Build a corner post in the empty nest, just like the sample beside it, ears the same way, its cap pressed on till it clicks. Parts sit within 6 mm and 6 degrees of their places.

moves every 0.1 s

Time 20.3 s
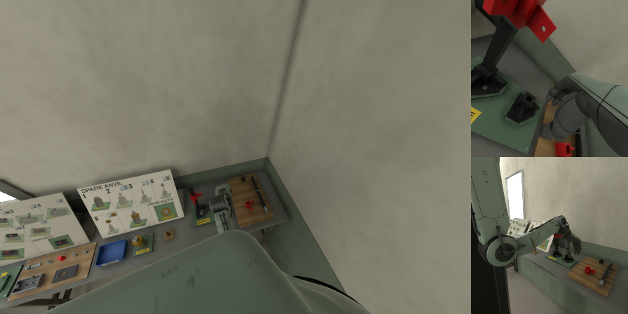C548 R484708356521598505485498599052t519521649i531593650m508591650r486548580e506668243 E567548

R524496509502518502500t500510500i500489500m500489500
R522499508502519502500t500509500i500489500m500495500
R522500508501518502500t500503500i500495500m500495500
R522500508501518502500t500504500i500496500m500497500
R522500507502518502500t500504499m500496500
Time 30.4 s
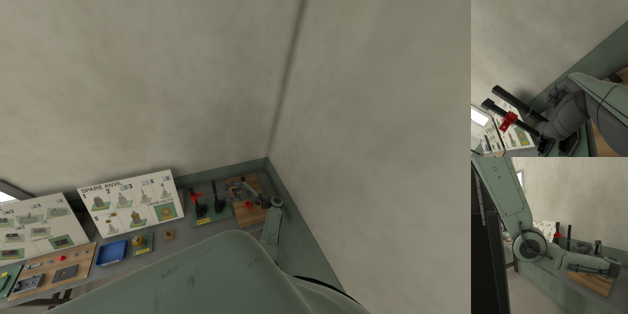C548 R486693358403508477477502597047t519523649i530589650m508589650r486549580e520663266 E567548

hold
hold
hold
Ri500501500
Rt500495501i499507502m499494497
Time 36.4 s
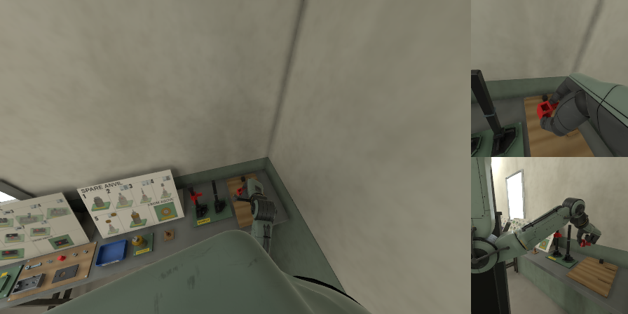C548 R504677351461589524535491593012t520535648i520580650m508552579r486550571e508668232 E567548

R476453496504506501500m500500497r500501497
R473453497504506501500
R469457498501506501500m500501498r500501498
R465460501498505501500
R461467506495504501500
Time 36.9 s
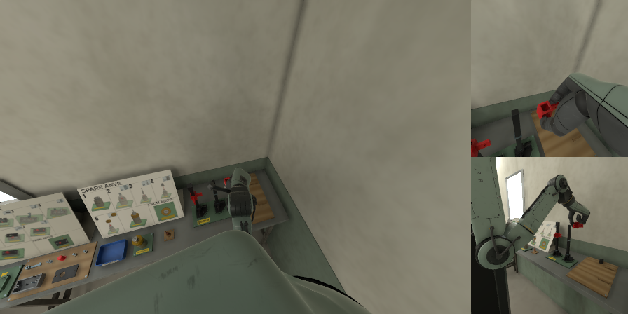C548 R487653351464588531547489588013t520535648i520580650m508553576r486551568e508668241 E567548

R457475509491502501500m500501499r500501499
R461486509490501501500
R472499507493500501500
R485504503496500500500
hold
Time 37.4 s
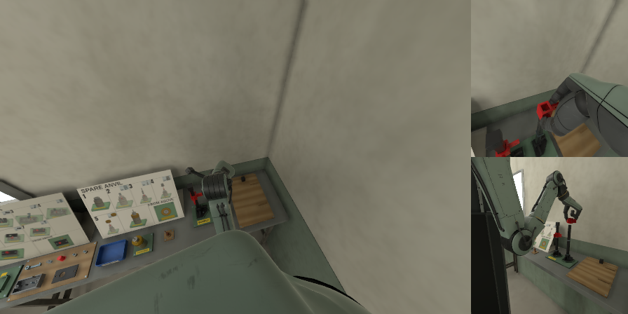C548 R473650353464591521549499587013t520535648i520580650m508554576r486552567e501665259 E567548

R500500500
hold
hold
hold
R500503499
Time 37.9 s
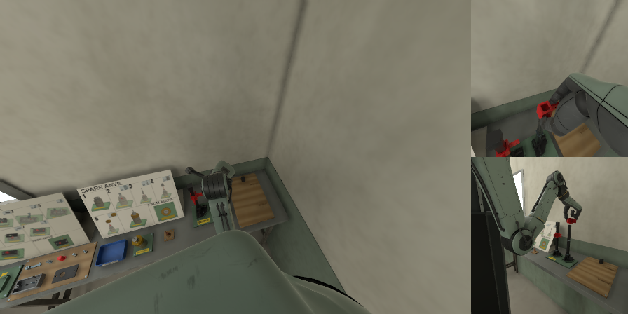C548 R472650353464591521549500587013t520535648i520580650m508554576r486552567e501665260 E567548

R499507498499501500500
R499509498499502500500
R500509499
R500506500
hold
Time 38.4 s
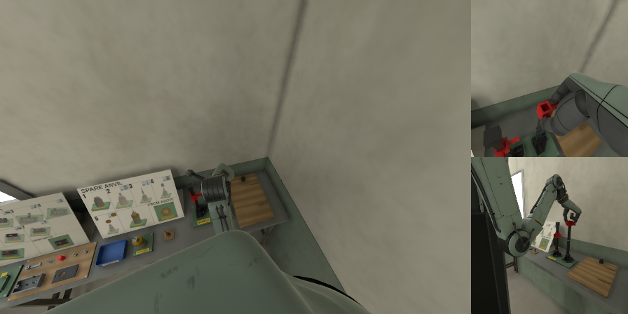C548 R472654353464591521550500586013t520535648i520580650m508554576r486552567e501666257 E567548

hold
R500516500
R500531500
R500536499
R500535499t501508498i501491498
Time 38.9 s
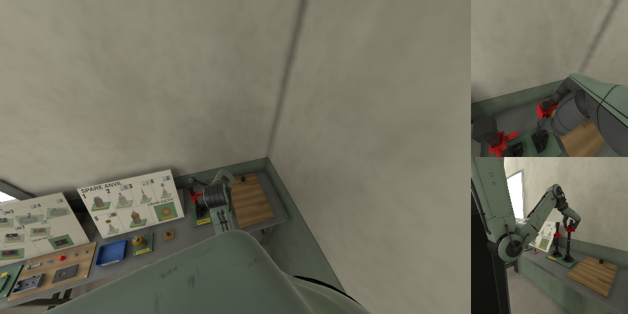C548 R472666353464591520550501586013t520535648i520580650m508554576r486552567e504667249 E567548

R500536500t500503499i500497499
R500534500t500499500i500501500
R500525499
R500514499t500499500i500501500
R500506500i500501500
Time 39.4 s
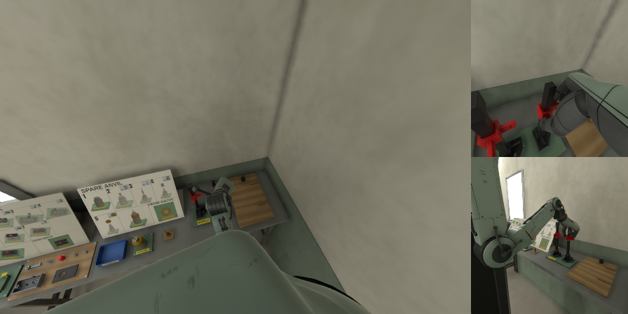C548 R472680353464591521550500586016t520533648i520582650m508554576r486552567e507668241 E567548

Rt500497500i499503500
Rt500491500i499507500m500499504r500498504
Rt500490500i499507500m500499507r500497507
R500500499t500494500i500504500m500501508r500497509
R500497499i500500501m500500507r500498508
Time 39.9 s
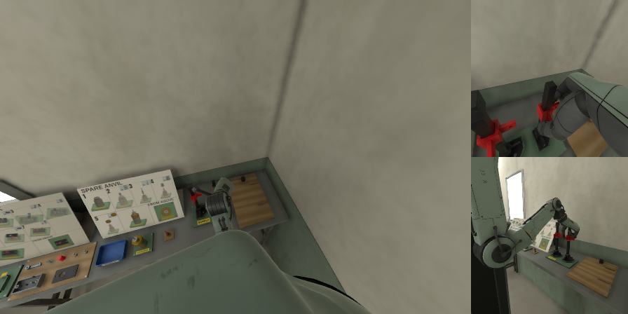C548 R472680353464591521550500586028t519524648i519589650m508553582r486549573e507668240 E567548

R500489500t500497500i500502500m500500507
R505480499t500503500i500498500m499499506r500500504
R517473494501501500500t500505501i500495500
R530476494502503501500t501505500i501494500m500500501r500500501
R538495504503508502500t500499500i500499500
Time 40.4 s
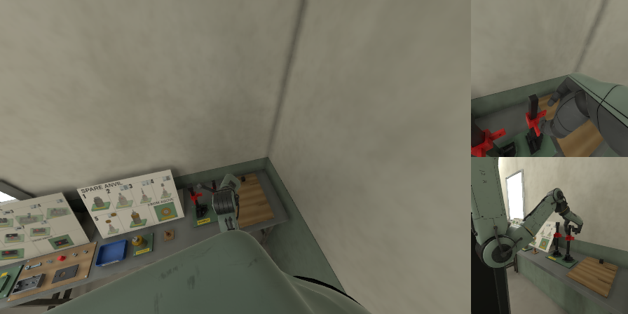C548 R481669352464590524554499584022t520527649i520585650m508552589r486548580e507668241 E567548

R539515515504512504500t500501500i500499500
R536525521505513504500
R534529524505514504500
R530531526506515504500i500499500
R527533528507516504500
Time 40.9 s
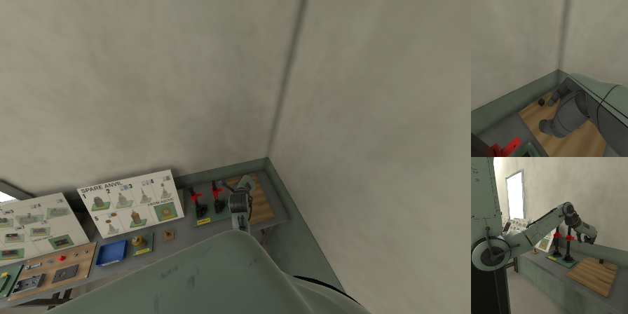C548 R500683365464584541573498568022t520528649i520585650m508552589r486548579e509668238 E567548

R523534530507516504500
R519533532506515505500
R516533534506515504500
R514533536506514504500
R511533536506513504500
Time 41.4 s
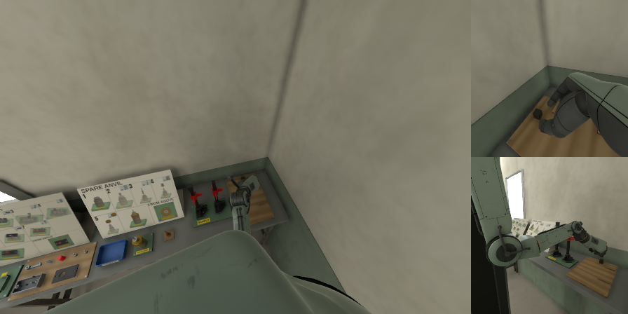C548 R510701384470576558589499546021t520528649i520585650m508552589r486548579e508668247 E567548

R509531533505512503500
R505529524503509502500
R503524514502506501500
R501513506
hold
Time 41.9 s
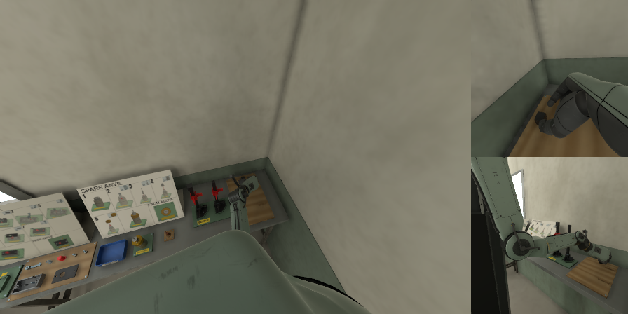C548 R512712394475572565593500536021t520528649i520585650m508552589r486548579e507666257 E567548

R499500500
hold
R498503503
R495510513500499500500
R494516518500498500500t500503500i500496500
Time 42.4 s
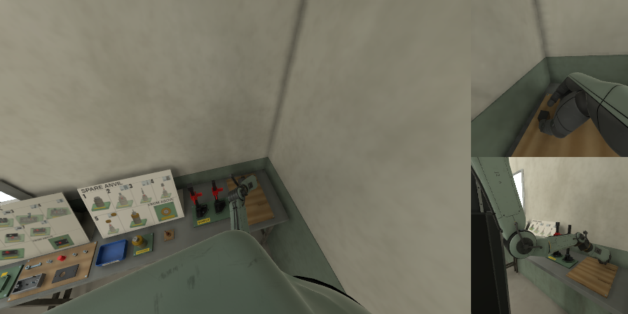C548 R510715398474572565593500537021t520528649i520585650m508552589r486548579e506665261 E567548

R496517512t500505500i501494500
R499516503t500505500i501494500
R500508499t500505500i501494500
Rt499505500i500494500
Ri500494500
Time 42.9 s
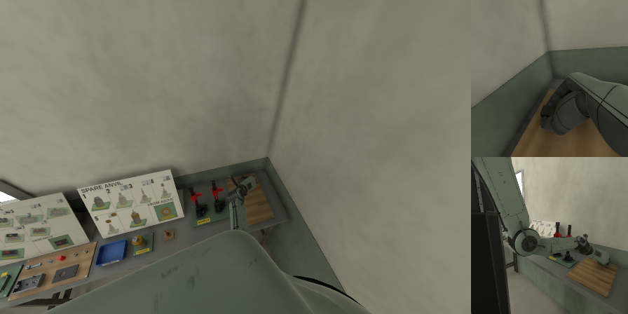C548 R510720399474572564593500537010t520535649i521576651m508552589r486548579e506664265 E567548

Rt500505500i500496500
Rt501504499i501495499
R500499500t501509497i501491497m500500497r500501497
R500493500t501513496i502486495m500500496r500500496
R500482500i502487496
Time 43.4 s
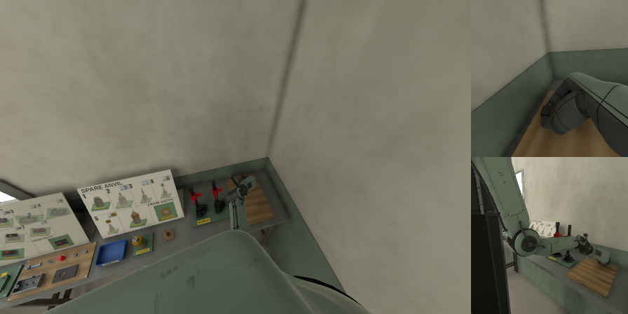C548 R510718399474572564593500537008t519536649i521574650m508553586r486549576e506664264 E567548

R500466500t501514496i502487496m500500496r500500497
R500454500m500500496r500500497
R500450500m500500496r500500497
R498451499m500500496r500501497
R493452494501500498500m500500496r500501497
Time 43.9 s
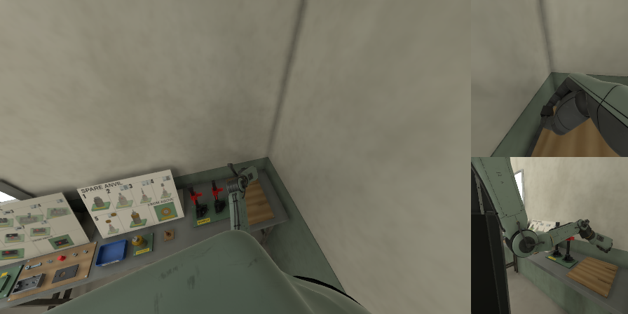C548 R509693398474572565593500537008t519536648i521574650m508553580r486549572e506665262 E567548

R487454488501500496500
R482458482501500495500m500500497r500501497
R479461478501501495500
R477463476501502496500m500501498r500501498
R475465475501502497500
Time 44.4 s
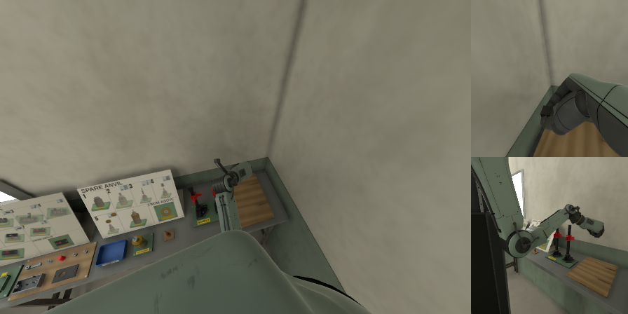C548 R499671387482572567593491535008t519536648i521574650m509553576r486550568e503666258 E567548

R474467473501502498500r500501499
R474469471501502499500
R473471469500502500500
R471474468500502501500
R471477467500502503500
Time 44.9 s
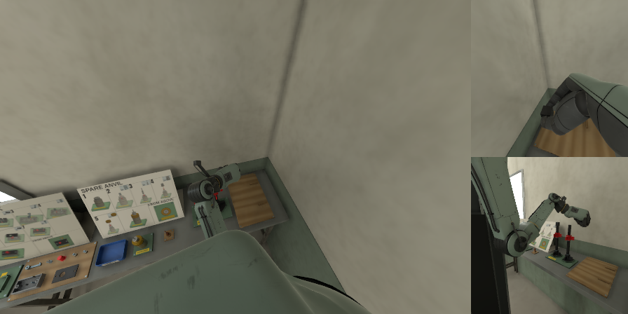C548 R484655370485571568595490531008t519536648i521574650m509554576r486551568e499666255 E567548

R471480466499502504500
R471484465498502505500
R473489468497502506500
R481499477498501505500
R489507487499501503500
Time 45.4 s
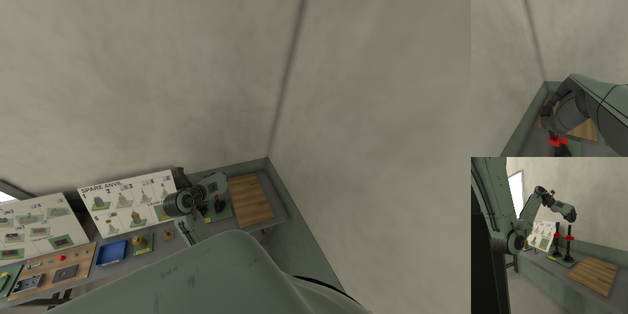C548 R471650354481571567596499527008t519536648i521574650m509554576r486551568e496666253 E567548

R496506494
R499502498499500500500
hold
hold
R499502501499501501500
R499506501498502501500
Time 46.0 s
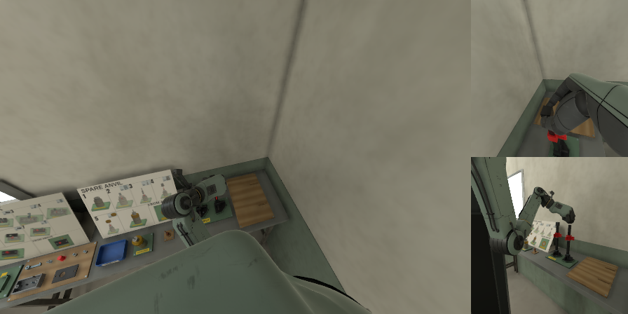C548 R471651353481572567596501526008t519536648i521574650m509554576r486551568e496666252 E567548

R499509501
R499509500
R500506499
hold
hold
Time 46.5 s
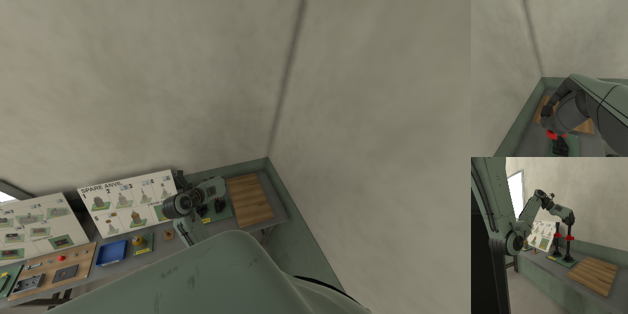C548 R470655353482573566597501525008t519536648i521574650m509554576r486551568e496666251 E567548

hold
R500504500t503520494i503480493
R500508500500501500500t503525492i504475491
R500509500t504526492
R500508500t504526491
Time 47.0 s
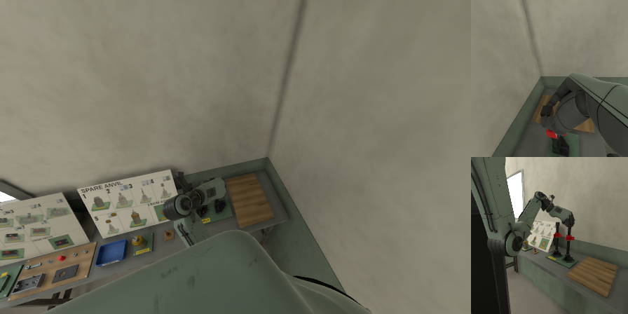C548 R470658353482573566597501524008t520537648i521573650m509554576r486551568e497666250 E567548

R500508500
R500509500
hold
hold
R499503501
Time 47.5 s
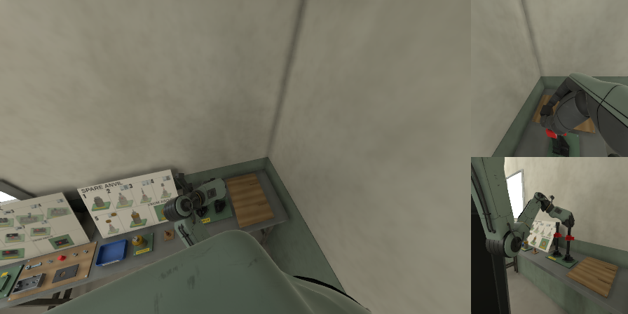C548 R470658354482572567597501524007t521537648i521574650m509554576r486551568e498667250 E567548

R499499501
R500495501
R500493501
R500494500
hold
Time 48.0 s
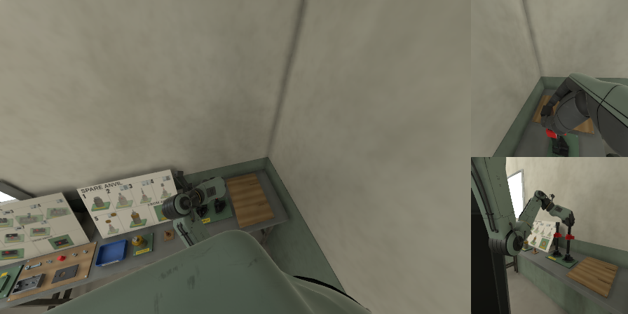C548 R470656353483573566597501524007t519537648i521574650m509554576r486551568e497666251 E567548

hold
R500499500
Rt502519494i503480493
R500502500t501506498i501493498
R500504500t500499500i500501500
R500504499
R500503499t501500500i500501500
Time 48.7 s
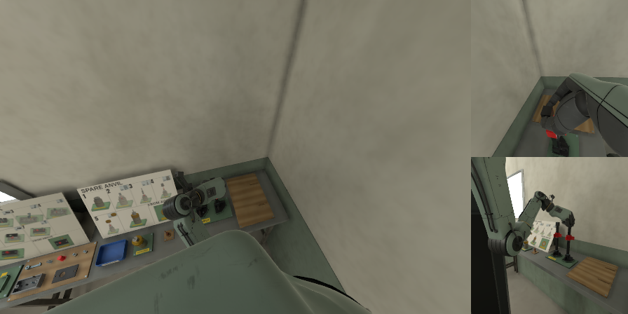C548 R470657353483573566597501524011t519535649i521576651m509554576r486551568e497666250 E567548

Rt501500500
Rt500498500i499502500
Rt500493500i499507499m500499503r500499503
R500499500t500489500i498512499m500497505r500498507
R500493500t500489500i499512499m500499508r500497508
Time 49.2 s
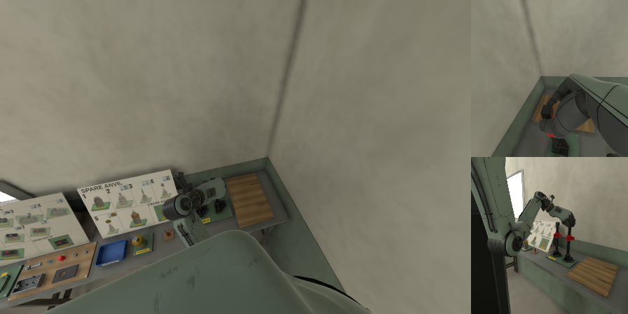C548 R470658353482573566597501524019t519529649i520582650m509552579r486550571e497666250 E567548

R502486499t500489500i499510500m499500507r500498508
R513484492t500494500i500506500m499501507
R525485484m500500505r500500503
R534491477m500500504r500500502
R539497473
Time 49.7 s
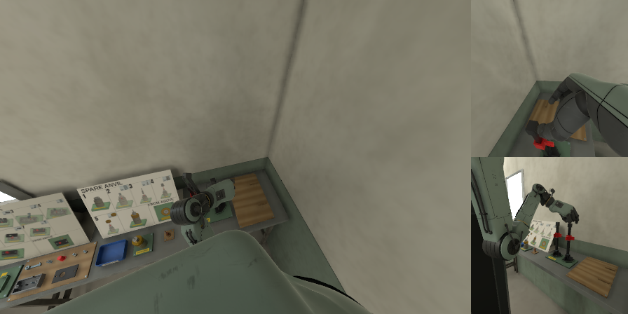C548 R482651346482573566597502525034t519519649i519593650m508552589r486548579e501667247 E567548

R540500472
R538500475
R523500485
R507500495
hold
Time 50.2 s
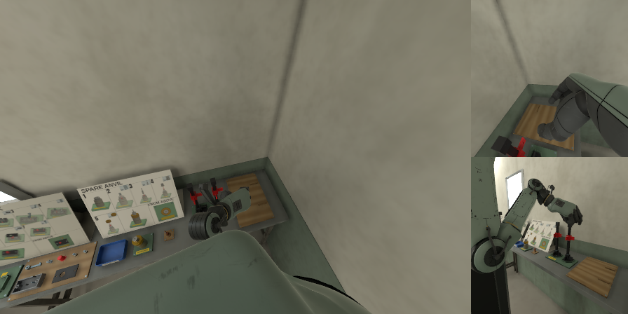C548 R495650337482573566597501525034t519519649i519593650m508552589r486548580e510668234 E567548

hold
hold
R501500500
hold
hold
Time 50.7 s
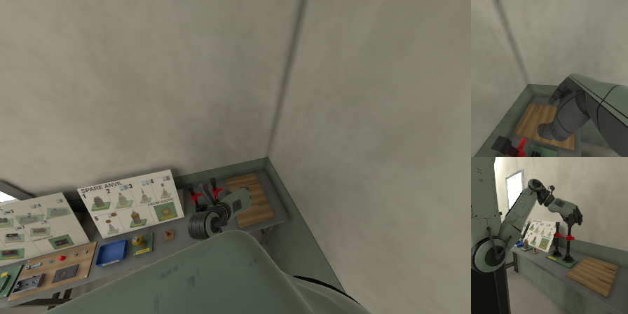C548 R495651337482573566597501524034t519519649i519593650m508552589r486548580e510668234 E567548

hold
hold
hold
hold
hold
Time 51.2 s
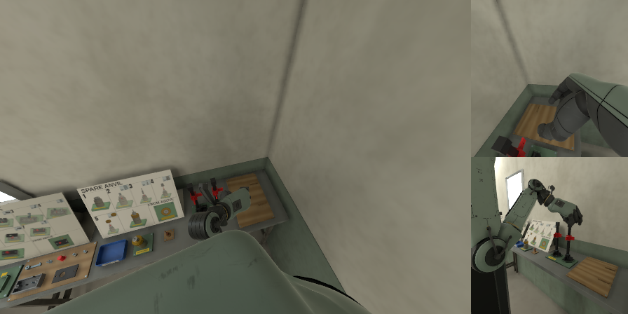C548 R495651337482573566597501524034t519519649i519593650m508552589r486548580e510668234 E567548

hold
hold
hold
hold
hold
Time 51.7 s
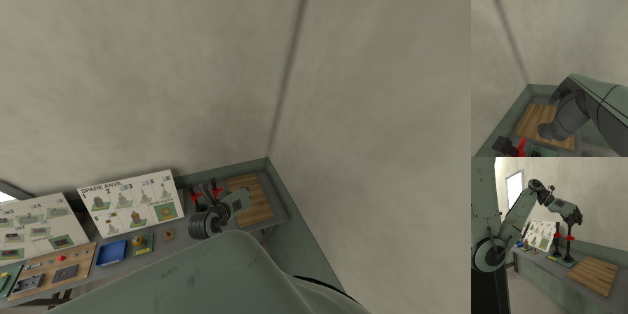C548 R495651337482573566597501524034t519519649i519593650m508552589r486548580e510668234 E567548

done
